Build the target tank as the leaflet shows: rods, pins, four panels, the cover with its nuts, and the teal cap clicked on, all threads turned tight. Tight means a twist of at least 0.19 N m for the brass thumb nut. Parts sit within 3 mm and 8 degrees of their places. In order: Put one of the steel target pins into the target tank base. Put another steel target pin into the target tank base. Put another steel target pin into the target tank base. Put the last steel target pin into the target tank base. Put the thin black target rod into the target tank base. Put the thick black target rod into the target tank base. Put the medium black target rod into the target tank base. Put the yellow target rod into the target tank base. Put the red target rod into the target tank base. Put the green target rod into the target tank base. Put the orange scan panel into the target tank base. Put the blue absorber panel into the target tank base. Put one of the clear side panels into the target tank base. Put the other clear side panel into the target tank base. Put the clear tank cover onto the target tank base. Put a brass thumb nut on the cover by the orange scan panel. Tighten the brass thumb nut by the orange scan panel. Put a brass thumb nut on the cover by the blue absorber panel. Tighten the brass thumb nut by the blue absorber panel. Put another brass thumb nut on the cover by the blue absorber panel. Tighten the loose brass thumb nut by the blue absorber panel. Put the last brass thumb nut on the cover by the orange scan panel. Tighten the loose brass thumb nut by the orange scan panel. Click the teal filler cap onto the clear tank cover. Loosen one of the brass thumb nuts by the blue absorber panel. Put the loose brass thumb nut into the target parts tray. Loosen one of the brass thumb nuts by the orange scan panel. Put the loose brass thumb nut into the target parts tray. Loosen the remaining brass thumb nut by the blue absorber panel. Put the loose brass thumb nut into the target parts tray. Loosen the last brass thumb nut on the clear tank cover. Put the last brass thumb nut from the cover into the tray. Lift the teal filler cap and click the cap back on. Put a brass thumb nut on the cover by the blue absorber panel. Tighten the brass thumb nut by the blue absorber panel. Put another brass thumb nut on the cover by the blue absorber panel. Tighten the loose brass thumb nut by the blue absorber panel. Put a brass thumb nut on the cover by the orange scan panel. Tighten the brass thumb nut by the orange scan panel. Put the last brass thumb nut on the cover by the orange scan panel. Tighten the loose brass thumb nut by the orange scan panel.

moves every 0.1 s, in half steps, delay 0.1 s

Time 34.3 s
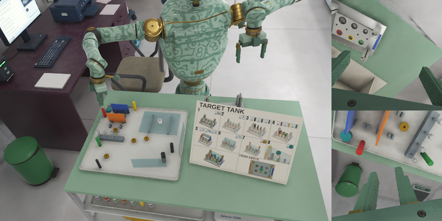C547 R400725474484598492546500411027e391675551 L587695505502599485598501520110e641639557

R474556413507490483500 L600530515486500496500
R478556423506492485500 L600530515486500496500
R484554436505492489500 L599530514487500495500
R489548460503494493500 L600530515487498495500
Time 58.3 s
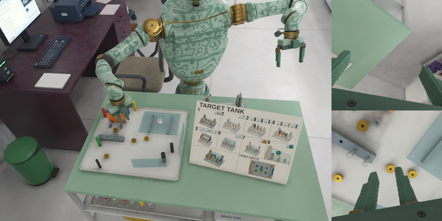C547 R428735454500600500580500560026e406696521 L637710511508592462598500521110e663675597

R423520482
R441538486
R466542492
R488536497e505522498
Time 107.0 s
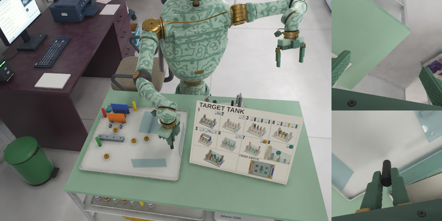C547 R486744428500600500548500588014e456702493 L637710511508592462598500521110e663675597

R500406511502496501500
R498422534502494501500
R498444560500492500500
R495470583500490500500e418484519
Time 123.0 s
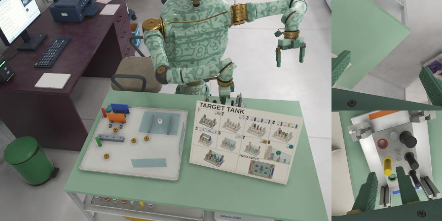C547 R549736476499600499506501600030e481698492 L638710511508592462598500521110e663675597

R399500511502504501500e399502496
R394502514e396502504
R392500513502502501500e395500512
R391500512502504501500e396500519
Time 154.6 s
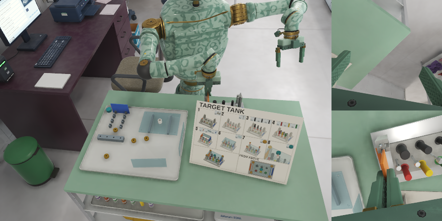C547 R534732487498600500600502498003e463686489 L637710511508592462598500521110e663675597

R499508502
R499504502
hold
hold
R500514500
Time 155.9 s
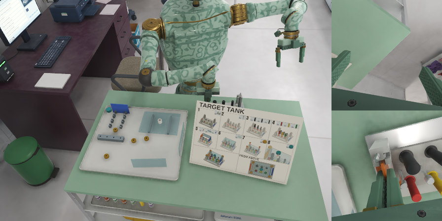C547 R534748487498600500600502498003e462699491 L637710511508592462598500521110e663675597

R499502502500500500500
hold
R500496500
R500484500
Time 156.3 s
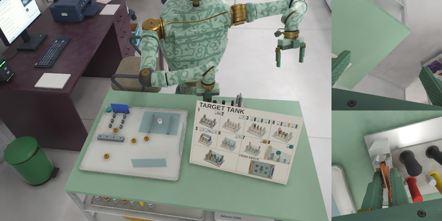C547 R534749487499600500600501498013e462700491 L637710511508592462598500521110e663675597

R499468502500500500537
R497450501e501468494
R493440501500498500500e496462494
R477448503500492500500
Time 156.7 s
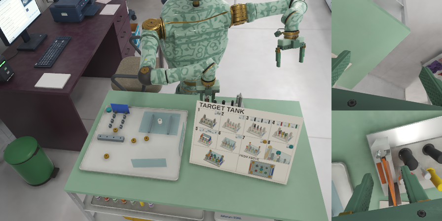C547 R533743487499600500600501498050e462696490 L637710511508592462598500521110e663675597

R454466506500484500500
R430484507500476500500
R414494509500472500500e419508517
R403500509499468502500e410516527
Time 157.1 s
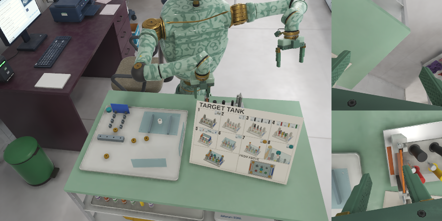C547 R524735488499600499600501509050e453691491 L637710511508592462598500521110e663675597

R397502508499466502500e404514535
R396502510500466500500e405512544
R395502512502466501500e404510552
R393502511501466503500e407506560
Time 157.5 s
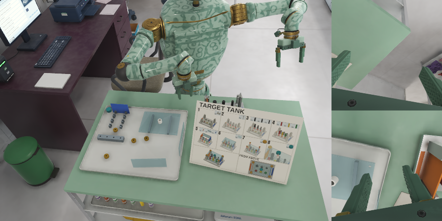C547 R503735490500600499595500533050e433694498 L637710511508592462598500521110e663675597

R393502511499466502500e410504568
R394500509499466502500e413498576
R394500509499466502500e419492583
R394500509499466502500
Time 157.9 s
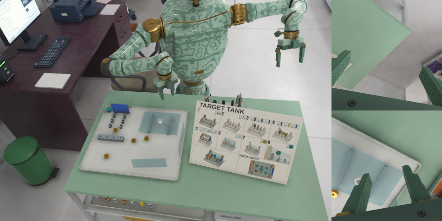C547 R481735492500600499583500555050e413695513 L637710511508592462598501521110e663675597

R395502512501466503500
R394500509501466503500
R394500509499466502500
R396500510499466502500
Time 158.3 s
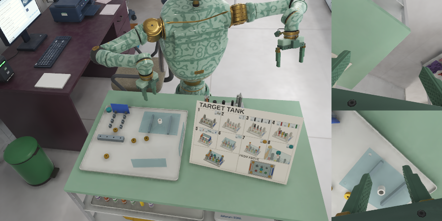C547 R458735494500600500567500575050e397688533 L637710511508592462598500521110e663675597

R396498510499466502500
R397498508499466502500
R397500508499466502500
R401500508499466502500
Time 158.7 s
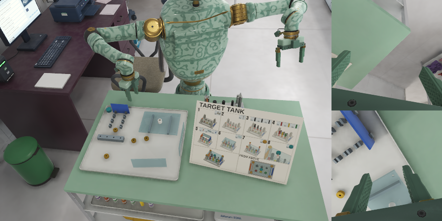C547 R435735496500600500546500589050e391673553 L637710511508592462598500521110e663675597

R407502508500468500500e498476556
R423518508500472500500e499492539
R439534505499476502500e498504519
R466538503499484502500e499504506
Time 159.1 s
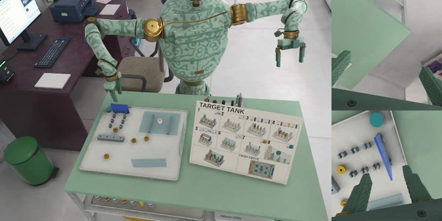C547 R416737498501600500524500597050e390667564 L637710511508592462598500521110e663675597

R487532501499492502500
R497518501499496502500
hold
R499500502500500500500
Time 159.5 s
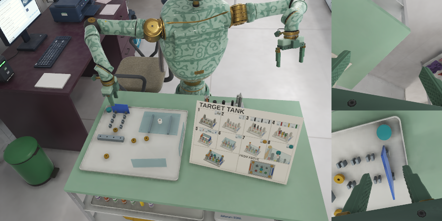C547 R411744498500600500516500599050e390668565 L637710511508592462598500521110e663675597

hold
R500502500500500500472
R501514498502500501500
R500526500504500502500
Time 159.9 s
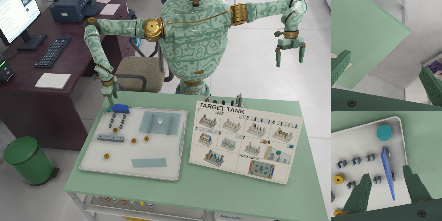C547 R411744498500600500516500599039e390668565 L637710511508592462598500521110e663675597

R500534500
R500534500
R500526500
R502516501
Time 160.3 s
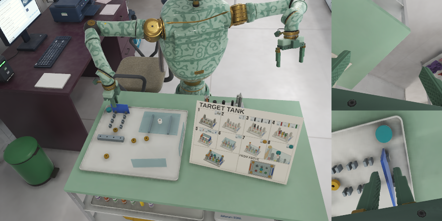C547 R411750498499600502516498599022e390670562 L637710511508592462598500521110e663675597

hold
hold
R500500500
R500500500500500500478
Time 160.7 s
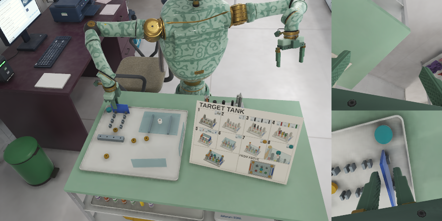C547 R411753498499600502516499599022e390670561 L637710511508592462598500521110e663675597

hold
hold
hold
R499490502
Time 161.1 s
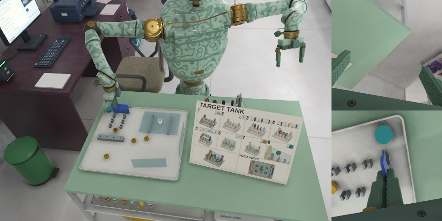C547 R411753498499600502516499599003e390671561 L637710511508592462598500521110e663675597

R499476502
R499458502
R499440502
R499422502e501488518
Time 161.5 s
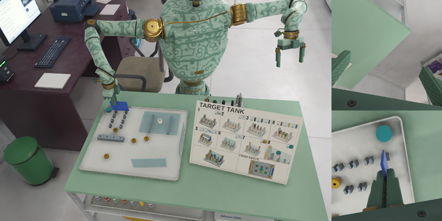C547 R411746498499600501516499599003e390669563 L637710511508592462598500521110e663675597

R502408501500502500500e501488518
R513408501500508500500
R533416499501516498500
R558438496503522499500
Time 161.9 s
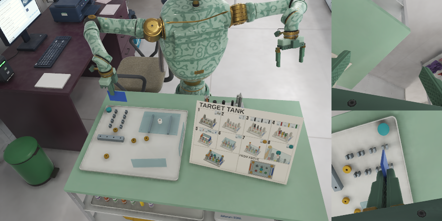C547 R413727498499600501520500598003e391666566 L637710511508592462598500521110e663675597

R580466495503524499500
R596488495501524498500
R605498495501526498500e500548428
R607500494501526498500e507582407
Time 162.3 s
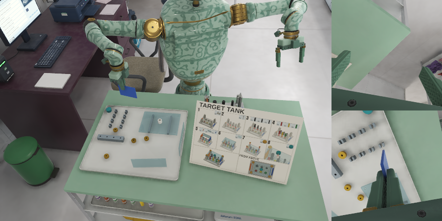C547 R431720497499600501538499593003e391666558 L637710511508592462598500521110e663675597

R607500494501526498500
R607502494501528498500
R606500491501526498500e552572389
R608498492500526500500e560522395
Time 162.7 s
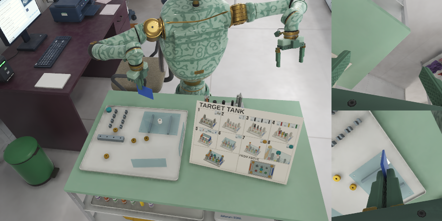C547 R454721495500600501555499584003e396687536 L637710511508592462598500521110e663675597

R607498494500526500500e562494405
R607498494499526497500e565484415
R607498494499526497500e574484418
R607500494501528498500
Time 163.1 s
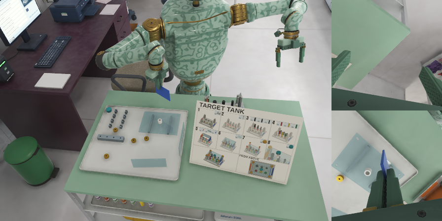C547 R477720493499600500569501572003e409688515 L637710511508592462598500521110e663675597

R607500494501528498500
R607500494501526498500
R608500492500526496500e594492447
R607500494500528496500e598494455
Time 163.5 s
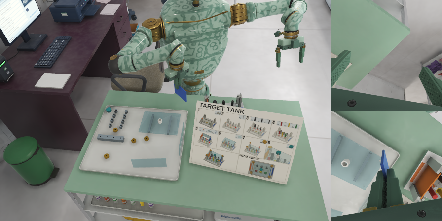C547 R500720491498600500582501557003e429684499 L637710511508592462598500521110e663675597

R607500494501528498500e599492462
R608500492501526498500e599490471
R610500492499526497500e603490479
R607500494499526497500e600492486
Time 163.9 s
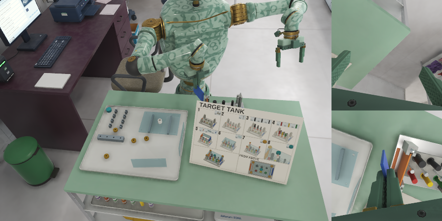C547 R523720490498600500591502540003e451682491 L637710511508592462598500521110e663675597

R607500494501528498500e596492493
R608500492501528498500e600492501
R608498492499526497500e601492508
R608500492500526496500e602494515
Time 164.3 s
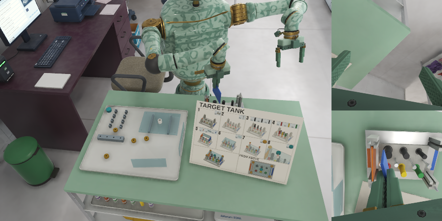C547 R546720488497600500598503522003e473679489 L637710511508592462598500521110e663675597

R606502491500528496500e601496523
R600502490499526497500e598496531
R587502494499522497500e590498534
R566512493499516497500
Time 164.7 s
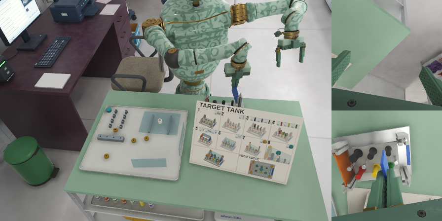C547 R568720487497600500600503504003e496677495 L637710511508592462598500521110e663675597

R544532495
R522544494499504497500
R509542495
R501530498
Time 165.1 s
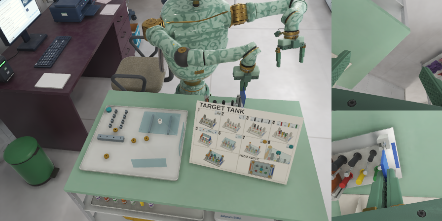C547 R576727486498600499600502498003e507680500 L637710511508592462598500521110e663675597

hold
hold
hold
hold
R500506500
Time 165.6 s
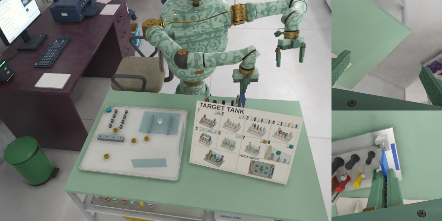C547 R576730486498600499600502498003e506682499 L637710511508592462598500521110e663675597

R498510499
R497510501
R497510501
R499510502
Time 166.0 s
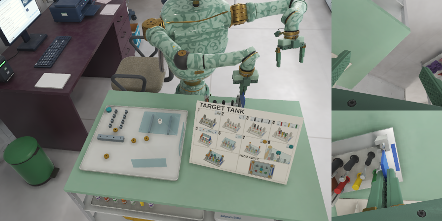C547 R576732486498600499600502498003e506683499 L637710511508592462598500521110e663675597

R500510500
hold
hold
hold
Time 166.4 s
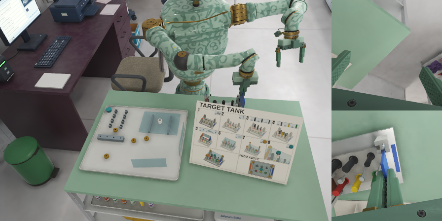C547 R576733486498600499600502498003e506685499 L637710511508592462598500521110e663675597

R499514502
R497530501
R498544499
R498552499
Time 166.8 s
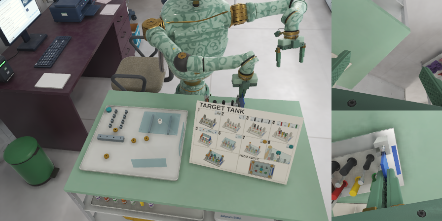C547 R576738486498600499600502498003e506687499 L637710511508592462598500521110e663675597

R500548500
R500540500501502498500
R498526499
R498516499500500500510
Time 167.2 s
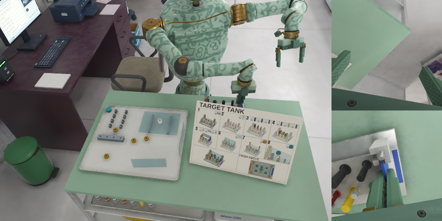C547 R576748486499600500600501497003e506693500 L637710511508592462598500521110e663675597

hold
hold
hold
R499496502
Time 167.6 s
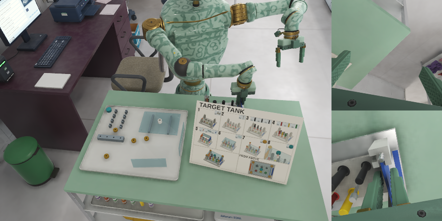C547 R576749485499600500600501497013e506694500 L637710511508592462598500521110e663675597

R499484502
R499468502
R499448502
R499436502
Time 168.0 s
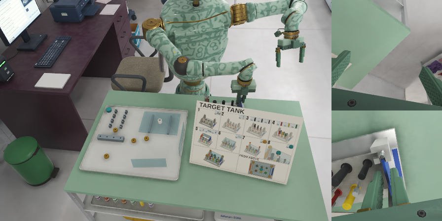C547 R576744486499600500600501497013e506692500 L637710511508592462598500521110e663675597

R499444502
R499460502
R500478500
hold
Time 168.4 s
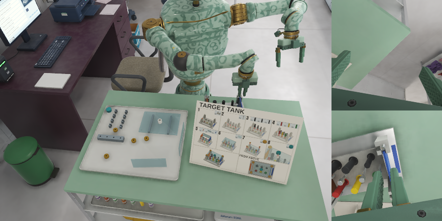C547 R576734486499600499600501497013e506685499 L637710511508592462598500521110e663675597

hold
hold
B500499505
B498497517
B497495534
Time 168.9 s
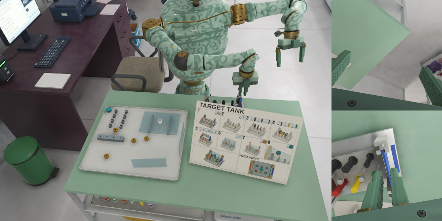C547 R577734486499600500600501499013e506684499 L638710512508592462598500522110e663675597

R498498504 B496494550
B495492560
B495491563
B495492559
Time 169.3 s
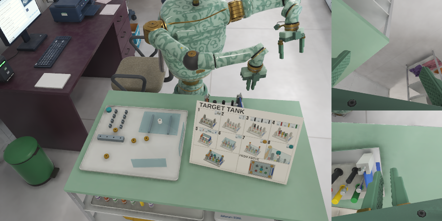C547 R590734497499600499599502514013e517684499 L647710532514592464593501537110e659675618

B495494550
B497495537
B499497518
hold
